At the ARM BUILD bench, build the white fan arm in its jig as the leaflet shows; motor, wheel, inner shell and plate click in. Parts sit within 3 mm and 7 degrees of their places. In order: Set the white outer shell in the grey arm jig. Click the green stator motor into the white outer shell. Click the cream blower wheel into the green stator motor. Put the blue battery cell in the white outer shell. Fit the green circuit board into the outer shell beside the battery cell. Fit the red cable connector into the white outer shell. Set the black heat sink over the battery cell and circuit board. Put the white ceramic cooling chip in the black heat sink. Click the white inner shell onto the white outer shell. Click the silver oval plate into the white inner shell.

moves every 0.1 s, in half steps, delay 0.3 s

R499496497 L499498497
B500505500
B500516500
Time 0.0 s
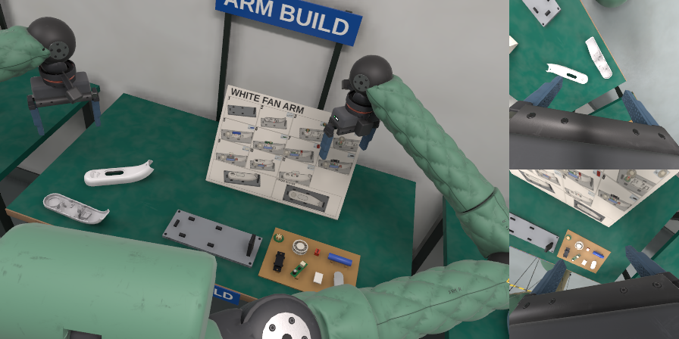C544 R579667446500600500591500541110e657667364 L416665442500600500409500459110e322628359

B500532500
B500545500
B500553500
L498496495 B500557500
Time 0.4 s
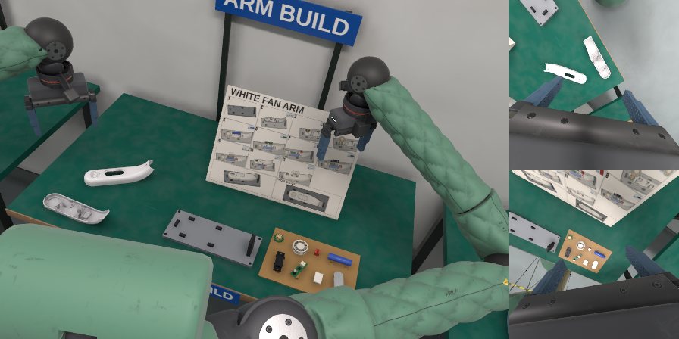C544 R573668444499600499591501541110e651667362 L411666440499600499409499459110e315628355

B500553500
B500545501
B500531501
B500516500
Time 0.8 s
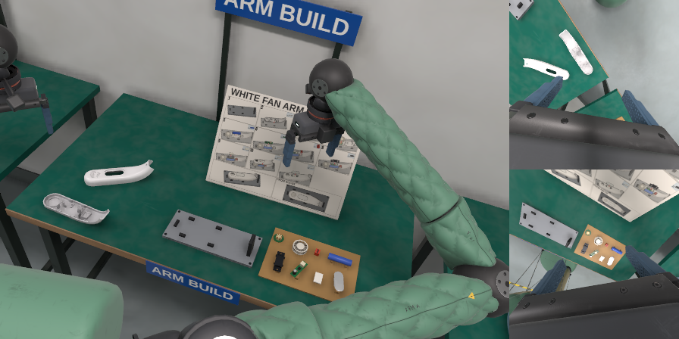C544 R550666433500600500591500541110e630667353 L388665429500600500409500459110e295628347

hold
hold
hold
hold
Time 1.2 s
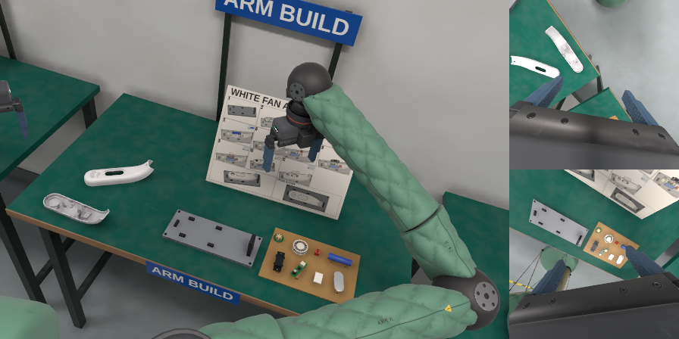C544 R544667431500600500591500541110e623667348 L382665426500600500409500459110e288628344

hold
hold
hold
hold
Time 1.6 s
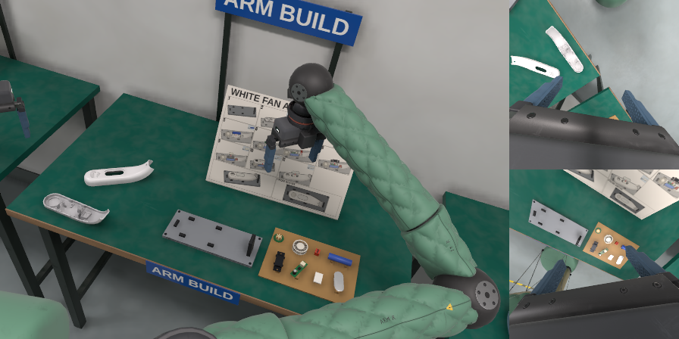C544 R544667431500600500591500541110e623667349 L381665426500600500409500459110e287628343

R504510495500494500460 L507516503500492500460
R507524492500484500460e500516494 L516540508500484500500
R515544489500474500460e505538481 L527568515500474500500
R520558486500468500460e506548472 L535586520500466500500
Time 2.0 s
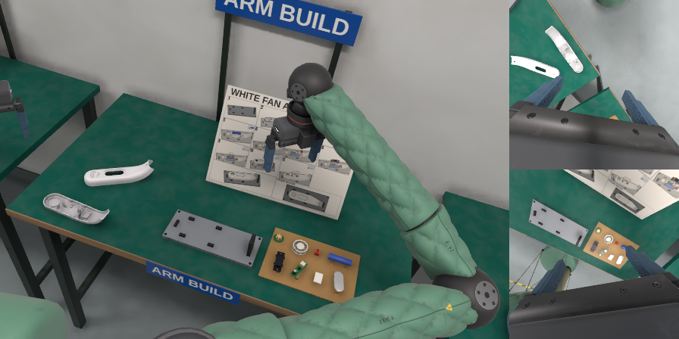C544 R544668430500600500590500543102e623667348 L382667427500600500410500457110e288628344

R525568484500464500460e503558469 L543596523500460500500
R525566486500464500500e504556467 L541594522502460501500
R523570485500464500500e502548467 L541598522502460501500
R522570483500464500500e504536461 L540598524503462499500
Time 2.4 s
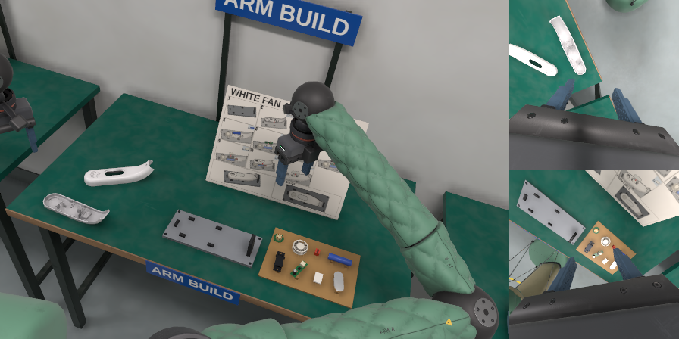C544 R549680429500600500579500561047e624677342 L389684431500600499422499437070e292635351

R524570483502462501500e504528456 L540598524501462498500
R524570483502462501500 L539598521501462498500
R523572485500462500500 L535588520502466501500
R522570487501464498500 L528572515502474501500
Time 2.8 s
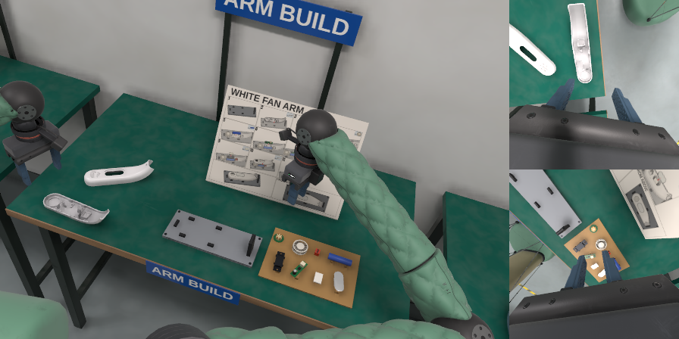C544 R554696426500600500560500580030e625687333 L398705437500600499443499418070e299644358

R520560488501470498500 L518548509500482500500e527530523
R515548489500478500500 L511532504501488498500e520520516
R510534491502484501500 L506518502
R507524492502490501500 L503510499502498501500
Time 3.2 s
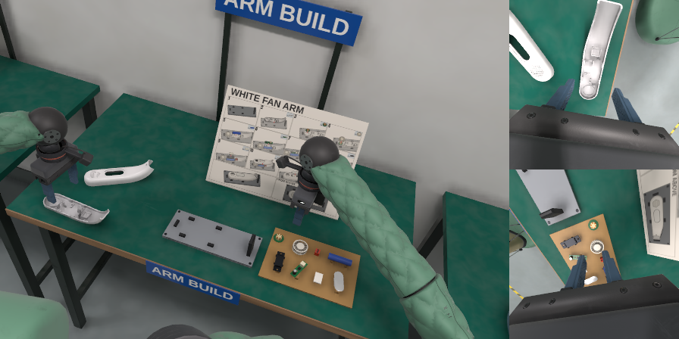C544 R559711424500600500537500593030e626693323 L404721441500600499461499408070e304652364

R504514495500494500500 L501502498
R503508499500496500500
R501502498
R499498497
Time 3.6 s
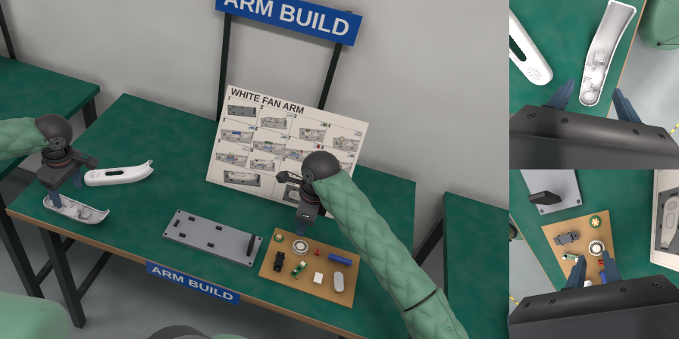C544 R561717422500600500529500596030e626695319 L405725441499600500464500407070e306653365

hold
hold
hold
L499498497
R497494497 L497496497
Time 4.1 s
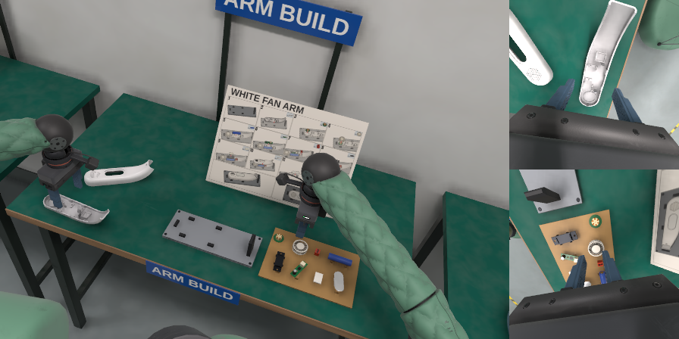C544 R561718423500600500528500596030e626695319 L405725441500600500463500407070e305653365

L496496494
R498494495
hold
L499496497
hold
L499502497
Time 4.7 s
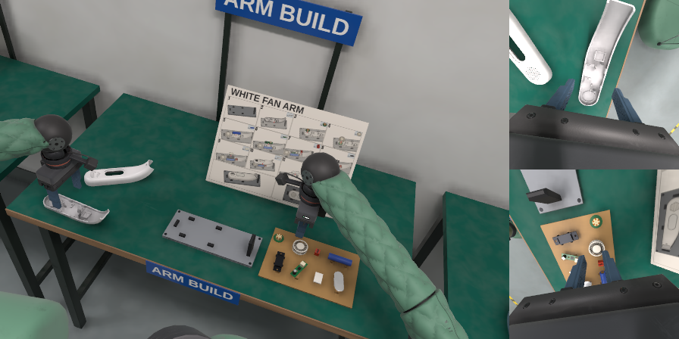C544 R560718422500600500528500596030e626695319 L405724441500600500463500407070e305653365

L498520499
L498536499501500498500
L499544497
L499542497
L499534497500500500500e512520509
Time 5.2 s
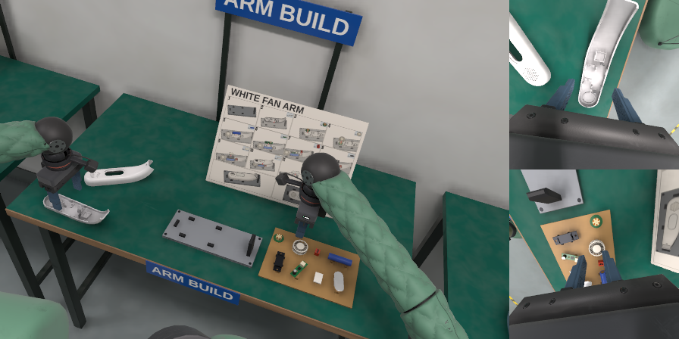C544 R560718422500600500528500596030e626695319 L405729441500600500463500407070e305656365

Re501488509 L499524497
L499514497
L499508497
hold
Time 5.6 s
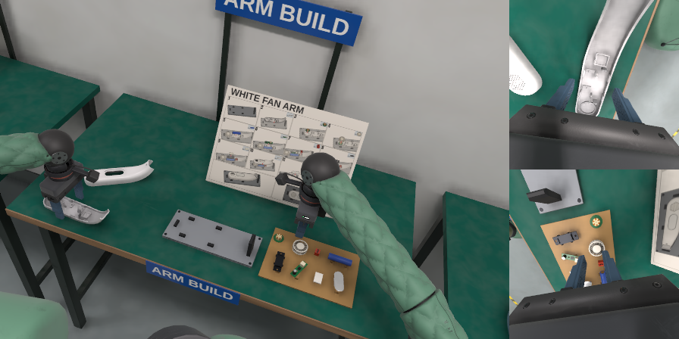C544 R560718422500600500528500596030e626695319 L405737441500600500463500407070e305660365

hold
L501496498500500500478
hold
hold
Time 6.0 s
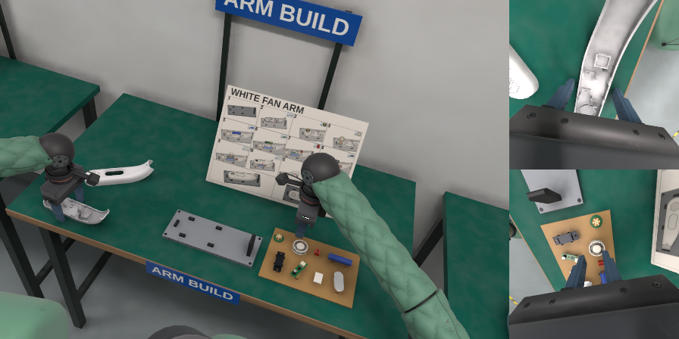C544 R560718422500600500528500596030e626694319 L405738441500600500463500407070e305661365

hold
L499492497
L505472498
L521452495
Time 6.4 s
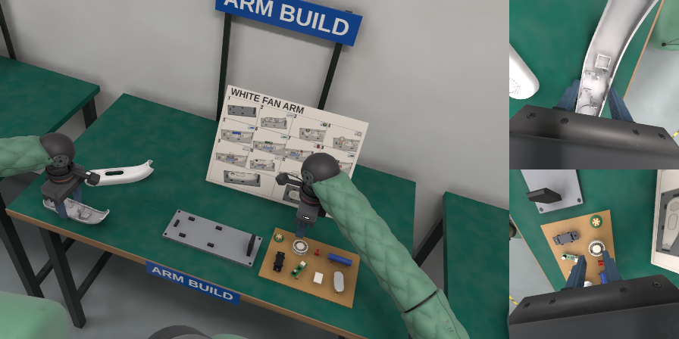C544 R560718422500600500528500596030e626694319 L405738441500600500463500407050e305661365

L556442489500498500500
L586446484
L603458484500498500500e574484546
L610468482e581484546
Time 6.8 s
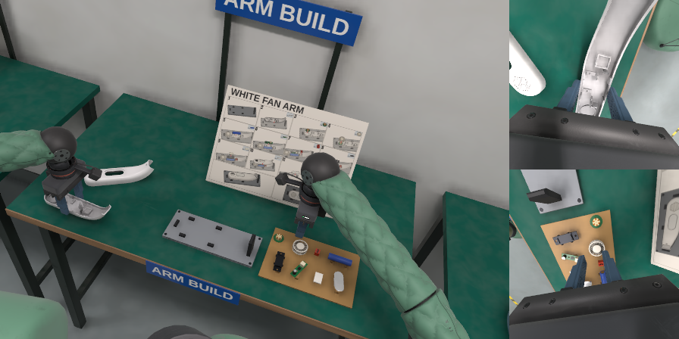C544 R560718422500600500528500596030e626694319 L410730440500600500464500407050e308657367

L612478483500498500500e587492546
L612484483e587498542
Re501492509 L614486482501498498500
L610490480
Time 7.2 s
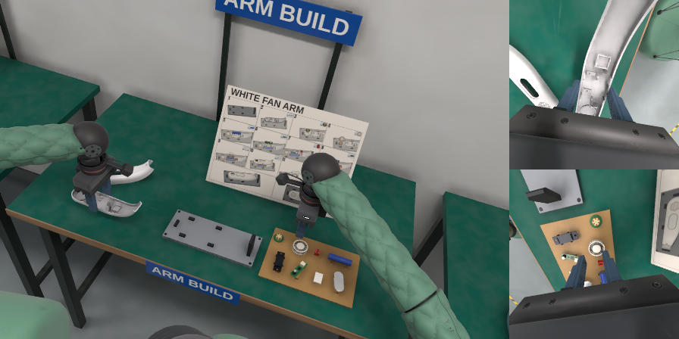C544 R560718422500600500528500596030e626694319 L433724437500600499465499406050e323653376

L614490482501498498500
L612496481500498500500
L614496482500498500500
L612498483e606508526
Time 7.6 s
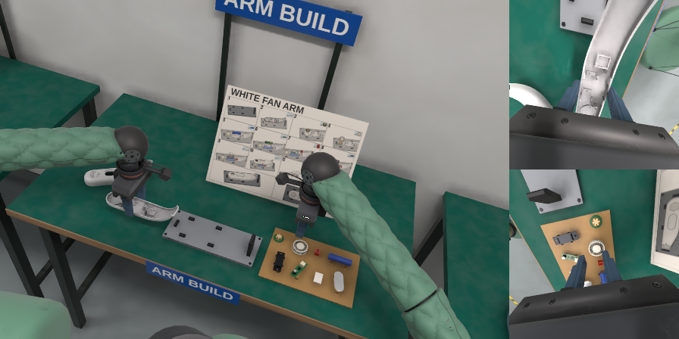C544 R560718422500600500528500596030e626694319 L457722434500600500466500406050e341653383

L610502482503498499500e605508521
L608504482503496499500e607510518
L592508484
L576512486
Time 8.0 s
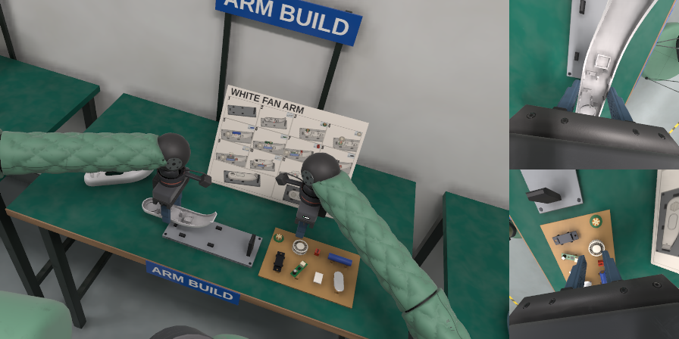C544 R560718422500600500528500596030e626694319 L481723431500600500468500405050e362653388

L549516491
L528514494
L510508495
L506506496
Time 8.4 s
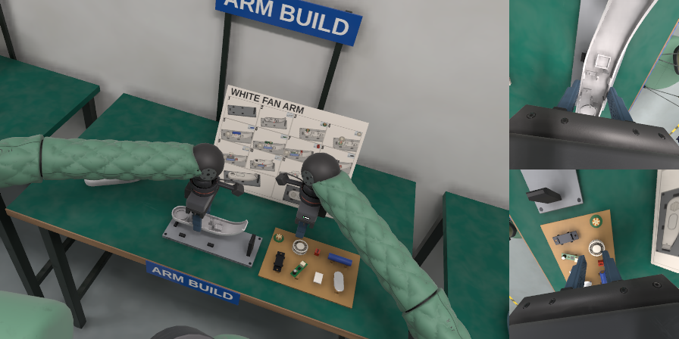C544 R560718422500600500528500596030e626694319 L498726428500600500469500405050e377656390

hold
hold
hold
hold
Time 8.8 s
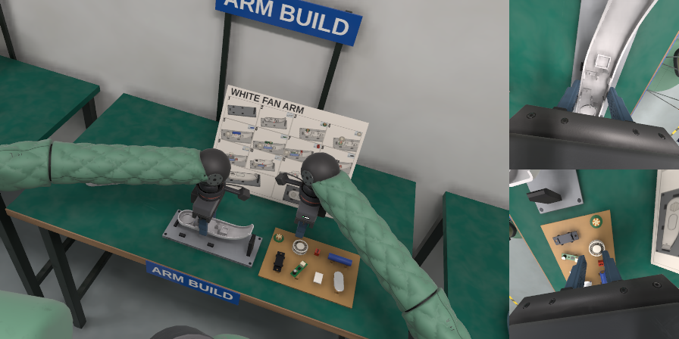C544 R560718422500600500528500596030e626694319 L499728428500600500469500405050e379657390

hold
hold
hold
L498496499
hold
L499496497
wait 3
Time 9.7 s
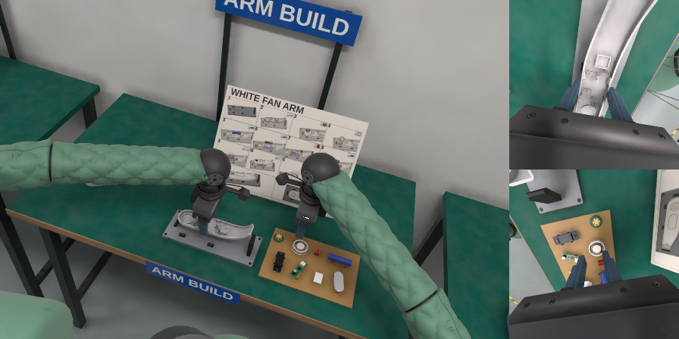C544 R560718422500600500528500596030e626694319 L499728428501600500469500405050e379657390

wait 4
L497498497498500499500
L496502494
L495514496
L497524497
L499526497
L501524498e516518502
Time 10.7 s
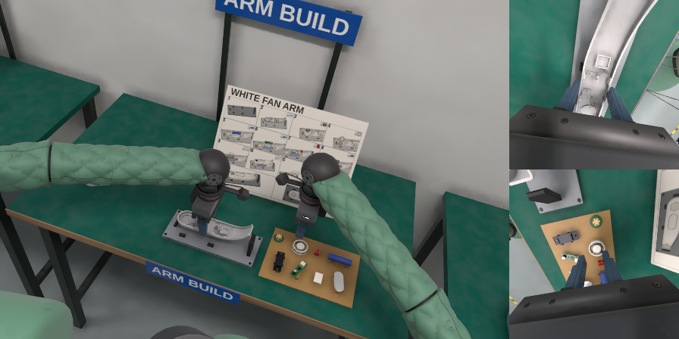C544 R560718422500600500528500596030e626694319 L499729428501600499469499405050e378658390

L499516497e516512502
R499496497 L499510497e515510501
hold
hold
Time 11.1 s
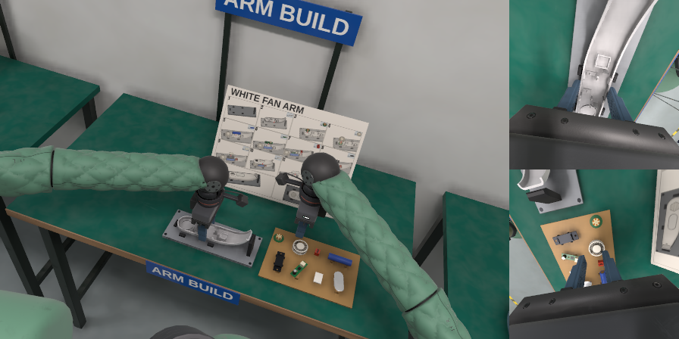C544 R560718422500600500528500596030e626693319 L499735428501600499469499405050e379661390

hold
L499496497500500500513
hold
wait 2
R496498499 L499494497
